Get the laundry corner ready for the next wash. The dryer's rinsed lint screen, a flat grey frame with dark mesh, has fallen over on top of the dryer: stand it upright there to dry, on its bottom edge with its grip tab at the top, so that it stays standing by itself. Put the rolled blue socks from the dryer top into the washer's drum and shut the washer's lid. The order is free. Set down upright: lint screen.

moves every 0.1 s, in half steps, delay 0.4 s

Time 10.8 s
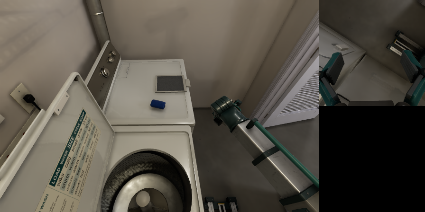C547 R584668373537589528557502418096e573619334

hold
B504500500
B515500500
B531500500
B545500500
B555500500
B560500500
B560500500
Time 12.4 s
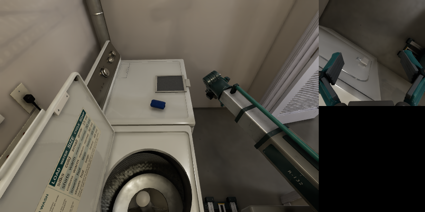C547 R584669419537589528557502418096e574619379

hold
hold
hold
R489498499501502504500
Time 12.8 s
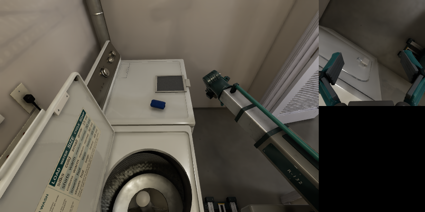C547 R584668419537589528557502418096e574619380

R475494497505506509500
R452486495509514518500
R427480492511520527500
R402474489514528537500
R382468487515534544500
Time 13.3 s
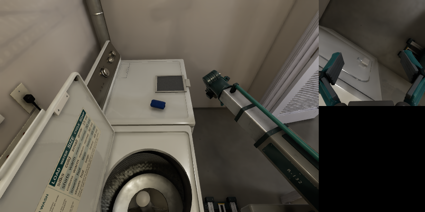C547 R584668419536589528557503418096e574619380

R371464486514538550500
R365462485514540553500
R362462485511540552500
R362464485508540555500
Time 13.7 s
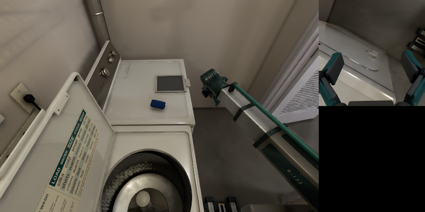C547 R574666418528591530548514413096e569616378

R362470485505540555500
R362480485502540557500
R362494485499540557500
R365506485497540557500
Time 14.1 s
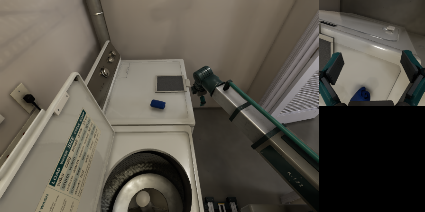C547 R553660415509594534522531407096e560609375

R377516484496536552500
R392522487493532546500
R417520489495524535500
R444516494496516527500
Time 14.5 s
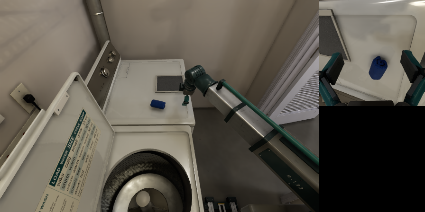C547 R531656413488592536490535407096e551607372

R469508497
R486504498499504508500
hold
hold
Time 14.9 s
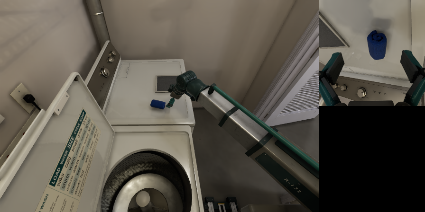C547 R513659411472588537464527410096e544611370

hold
R492510506500496500500
R480520513502492499500
R463540527502484499500
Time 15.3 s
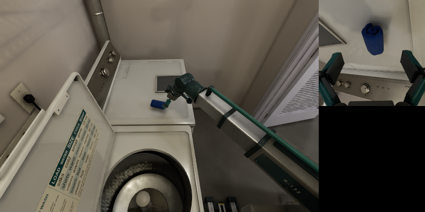C547 R509660410467587538459523412096e542613369

R449556538502480499500
R443568543502478499500
R445572544502482499500
R455568536500486500500
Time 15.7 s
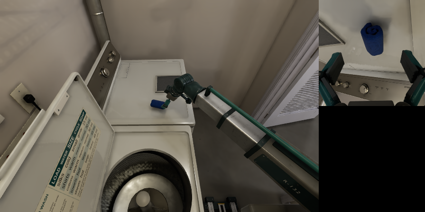C547 R507662412466586537461523411096e542614370

R464564529
R475550520
R483536514
R491520508
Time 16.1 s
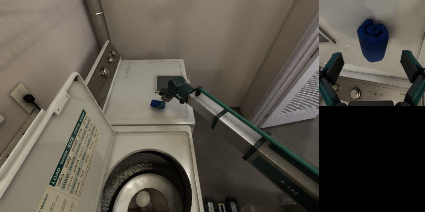C547 R499670417463586534471524408096e535622378

hold
hold
R500502500500500500460
R500500500500500500460
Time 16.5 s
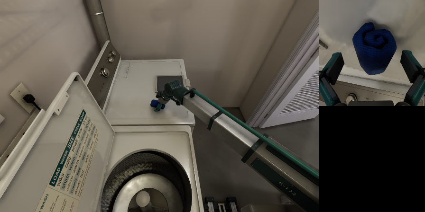C547 R494680422462587533474524407096e531630383

R500500500500500500460
hold
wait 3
R500500500500500500460
R500500500502500499460
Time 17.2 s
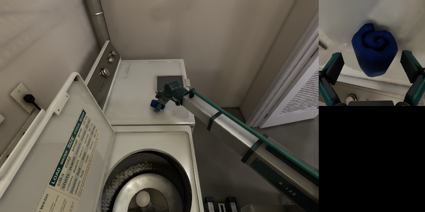C547 R494681422462586533474524407096e531631383

R500500500500500500460
R500500500500500500490
R500502500500500500490
R500500500500500500490
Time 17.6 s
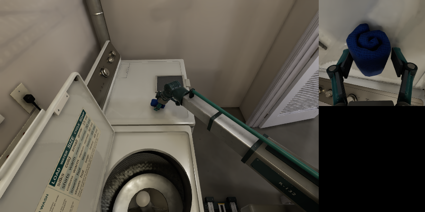C547 R494681422462586533474524407067e531631383

R499492496500500500490
R498474491500500500460
R496450483500500500490
R494426477500500500490
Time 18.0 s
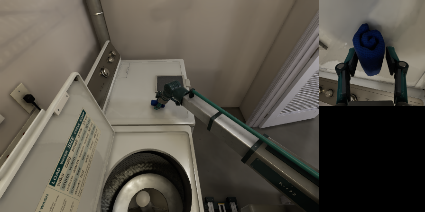C547 R494681422462586533474524407053e531630383

R495410471500500500490
R495408468500500500490
R494422474500500500490
R494444479500500500490
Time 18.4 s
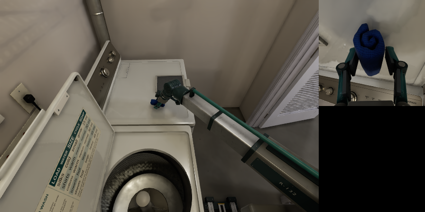C547 R493676420462586533474524407047e530628382

R496468488500500500490
R498484494500500500490
R499494498500500500490
R500498500500500500490
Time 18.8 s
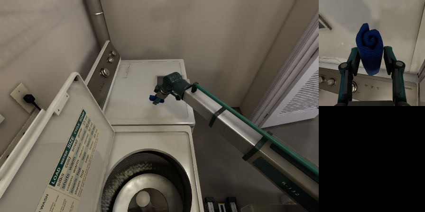C547 R493662416462586533474525407042e530616378

R500500500500500500490
hold
R501500494
R499500486
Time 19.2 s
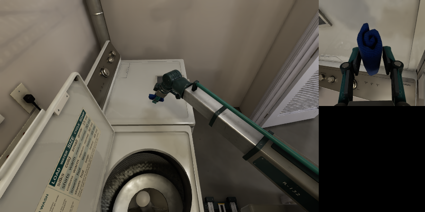C547 R492659415463587533474524407038e529612376

R495500468497500500500
R492500448496500498500
R486500422495502497500
R482500397495502497500
R478500377493500495500
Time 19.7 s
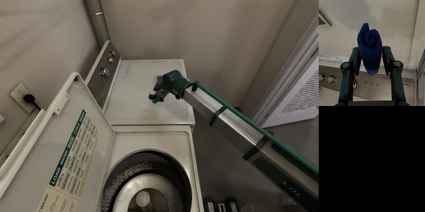C547 R492659414462587533474524407038e530612376

R476500365492500496500
R477500359491500495500
R476500355491500495500
R476500355492498493500
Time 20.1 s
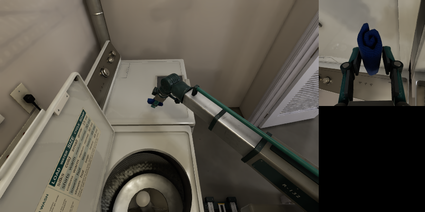C547 R490659403464588531473523406038e528612367

R476500355492498493500
R476500355493498495500
R476500355492498496500
R475502356491498495500
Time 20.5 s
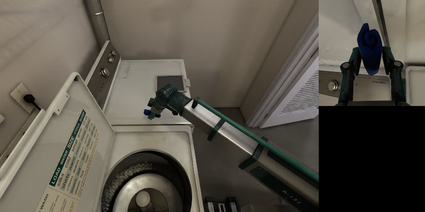C547 R487659381466590528474519405038e524611349

R476504358492498493500
R475514364492498493500
R476530374493498495500
R476552386492498496500
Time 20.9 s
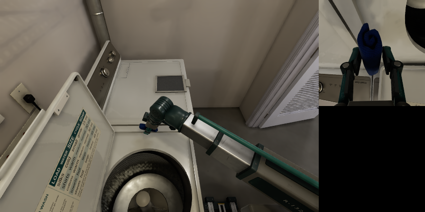C547 R483659358469592524475517405038e521610330

R475574402492498496500
R475594418
R475612433497498497500
R476624450497498497500
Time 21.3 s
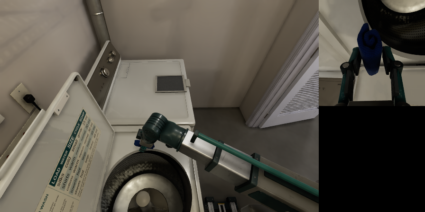C547 R479661336472594520477514404038e517611313

R475632466
R475636479499498498500
R473638488
R468638498500498500500
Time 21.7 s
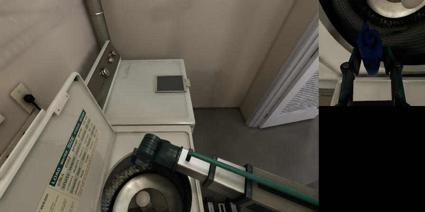C547 R475675322473595517478511403038e513622302

R463638504
R458636511
R453634515
R448632518
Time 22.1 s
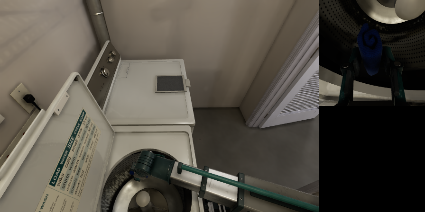C547 R470697317474595517479511403038e508640299

R444628519
R444622519
R450614517
R459598513
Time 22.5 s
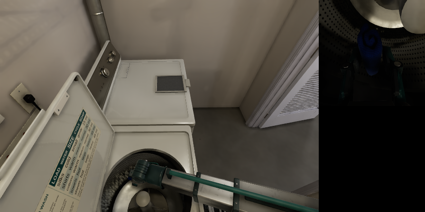C547 R464719318474595516479511403038e501659301

R469580509
R478560505
R487540503
R493524501500500500537
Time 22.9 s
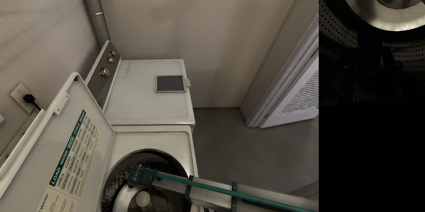C547 R455739321474595516479511403038e492676304

hold
hold
hold
hold
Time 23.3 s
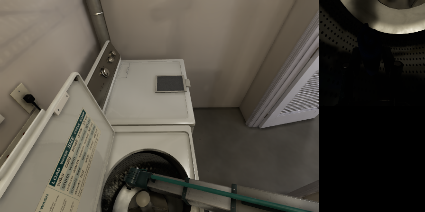C547 R451750323474595516479511403038e487687305

hold
hold
hold
hold
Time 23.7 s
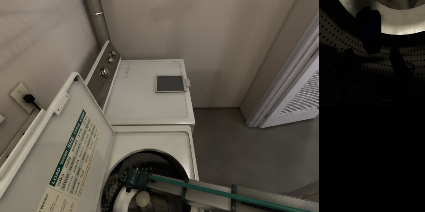C547 R450751323474595516479511403070e487688305

hold
R503492500
R509482498500500500496
R516462495
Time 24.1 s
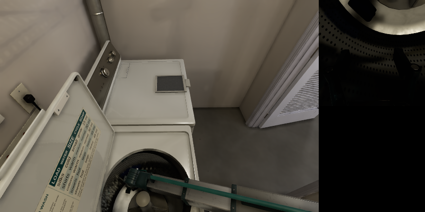C547 R450751323474595516479511403075e487688305

R527442492500500500491
R538418487
R546398484500500500495
R552382482
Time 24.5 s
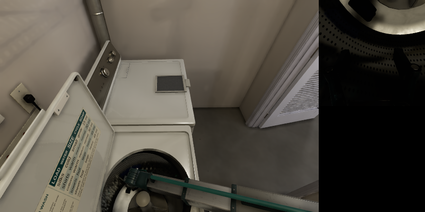C547 R451750323474595516479511403075e487687305

R555374482500500500494
R553370483
R552368484
R547366488
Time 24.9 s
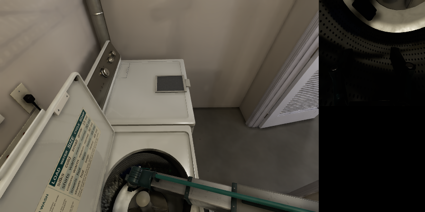C547 R456739321474595516479511403061e493677303

R542364492
R536362497
R530362499500502500500
R522360502498506501500
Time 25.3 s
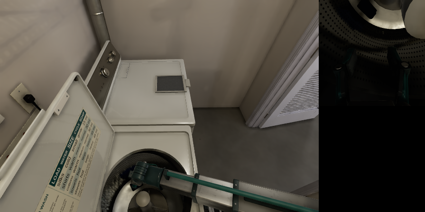C547 R464718318474595516479511403055e502659300

R516360507497510503500
R507358512495514504500
R499358518495518507500
R490360523493524508500
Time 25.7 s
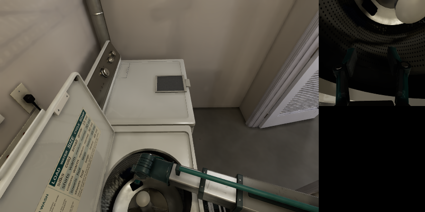C547 R471696317474595517479511403055e509640299

R483360527492532509500
R475362533490538510500
R469362535489542512500
R464364539488544514500
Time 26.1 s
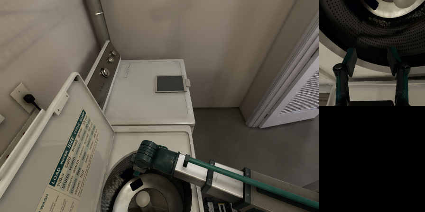C547 R473674318473595516473509404055e511621300

R463364540487546516500
R463364543487548516500
R463364543487548516500
R461366541486546514500
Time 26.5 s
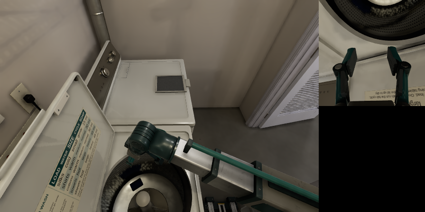C547 R470652323471594517455502411055e509602304

R461366541484546515500
R461366541484546515500
R461364541485546517500
R461364541485546517500
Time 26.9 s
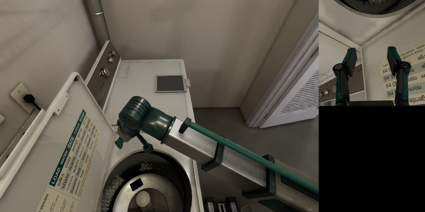C547 R464630329468593518434492425055e504584309

R461366541484544515500
R458370541484544515500
R450376540484542515500
R437386540484540515500
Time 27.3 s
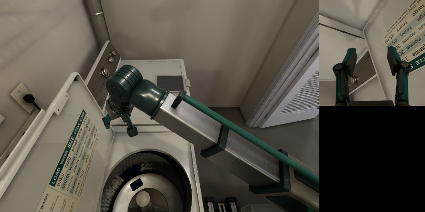C547 R458608336465592519419480445055e499566315

R424400540484538515500
R410412541486534514500
R402426538487530513500
R405442532490524510500
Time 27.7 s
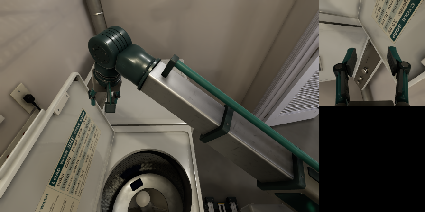C547 R452587342462590520410469469055e493547321

R416454526493518508500
R437468520497514505500
R456478515498508504500
hold
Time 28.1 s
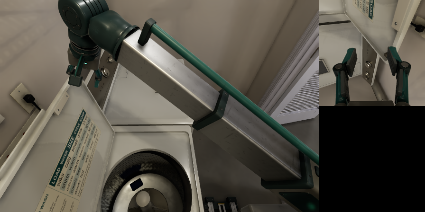C547 R439572349459589520409460490055e482534328

R488494504498502501500
hold
hold
hold
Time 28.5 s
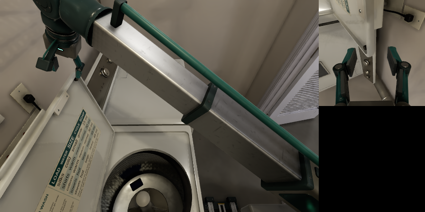C547 R427566352458588521410457499055e471528331

hold
R497514500
R493530498
R485556497
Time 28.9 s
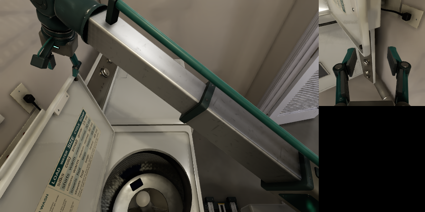C547 R425565353457588521410456501055e469527332

R482576497
R486586498
R496586498
R514568499500500503500
R534544498497498505500
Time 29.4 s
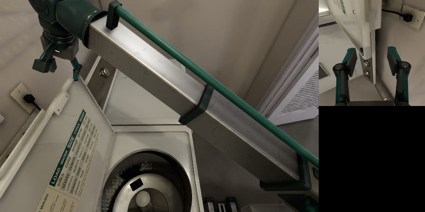C547 R425569353457588521410456500055e469530331

R557522498496498508500
R577506500495496509500
R602506500494496512500
R618508500491496515500
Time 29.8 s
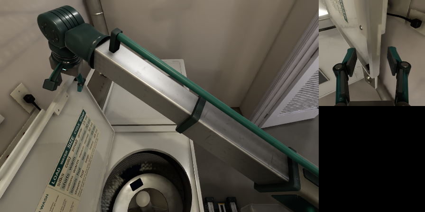C547 R423582352457588521410456500055e468542331

R632514499490496516500
R638520500490494516500
R640528498491494517500
R640536498491492517500
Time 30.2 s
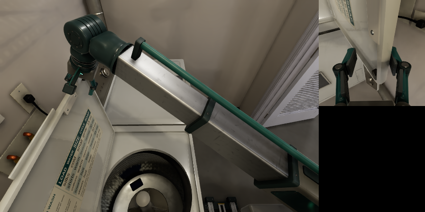C547 R434584352452586518413452500055e481546332

R637546498491494517500
R630552499491494517500
R627560498491494517500
R624566498491492517500
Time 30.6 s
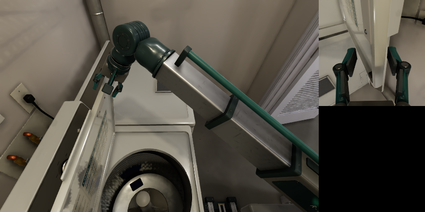C547 R452587352445583513417445500055e506552333

R621572498492492519500
R616578497492492519500
R611586498494492518500
R606592497494492518500
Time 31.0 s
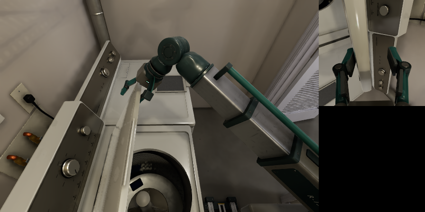C547 R477596352436577506423436500055e531563334

R598598498494492518500
R594602499494492518500
R588608498493492516500
R581614499493492516500
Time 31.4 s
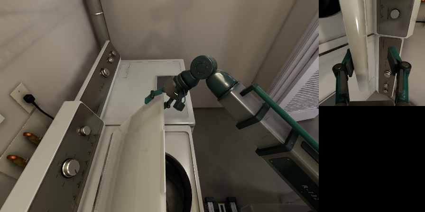C547 R496608352429570499430429500056e553578335

R574620500494492515500
R568622499494492515500
R561624500494492515500
R553624499494490515500
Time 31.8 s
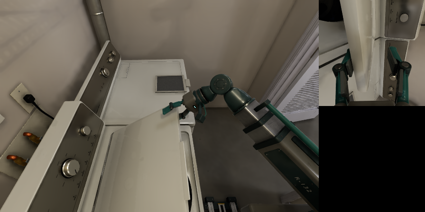C547 R512625351422562493437422500056e570597336

R546618499495490517500
R540608499494490515500
R534590498496492514500
R529574497496494511500
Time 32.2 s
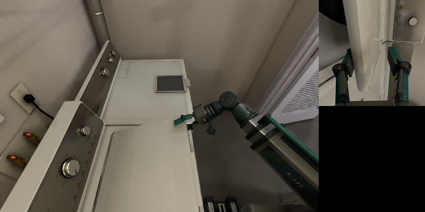C547 R523645351417554488445416500056e583617337

R529552497
R532534498
R537518501499498498500
R542506505
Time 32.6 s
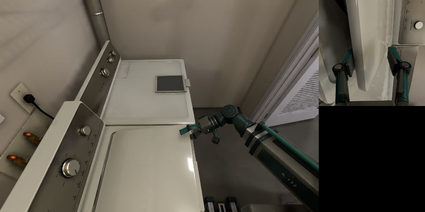C547 R529664351413545482454411500056e590636339

R554496513
R562488522
R561488528
R544492526
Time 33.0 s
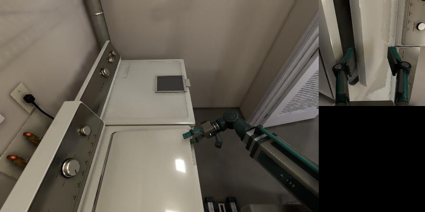C547 R534672351411542480457410500056e594643340

R525496516
hold
hold
hold
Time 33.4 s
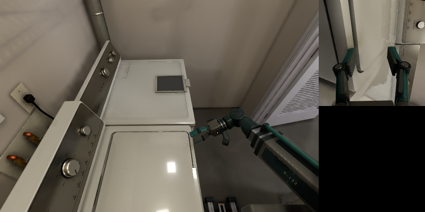C547 R543670354412542480457410500055e601642342

R506500511500502500500
R513500526500502500497
R524500550500504503497
R534500575498506504500
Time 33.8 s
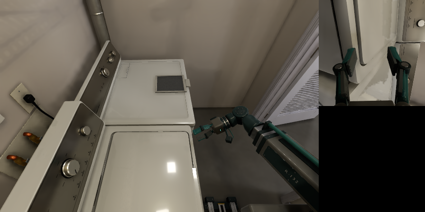C547 R546670356412543479456410500055e603641344

R544500600499508506496
R551502618501510507496
R553502630501510507500
R552504635501510507500
